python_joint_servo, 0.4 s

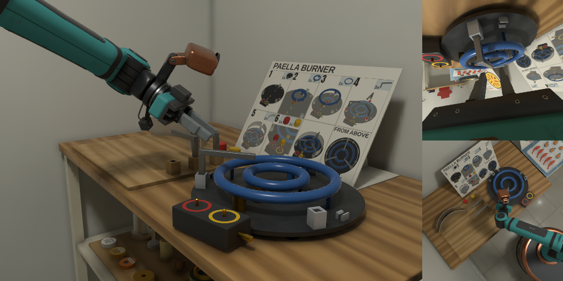R joints -37 0 115 -62 66 105, 657 220 137, 63 -53 -56, 65 76 1, 28. Camera 349 -535 327, 37 89 -25, 92 -39 0
arm.servo_j([-0.642, 0.007, 1.999, -1.086, 1.151, 1.839])
arm.gripper.move(0.028)

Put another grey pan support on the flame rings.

arm.servo_j([-0.727, 0.196, 1.770, -0.965, 1.503, 2.001])
